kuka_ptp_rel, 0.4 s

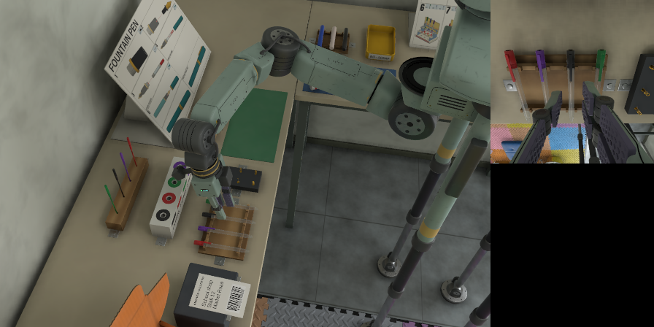R joints 6 100 -85 92 -69 97 77, 587 344 847, -20 -4 -98, 19 -98 0, 26. Torso joints 571. Camera 273 958 1865, 24 -58 -78, -93 -38 0

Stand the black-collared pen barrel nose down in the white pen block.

PTP_REL {A1 0.01, A2 -1.96, A3 -2.30, A4 1.42, A5 -2.09, A6 -2.36, A7 -0.04}
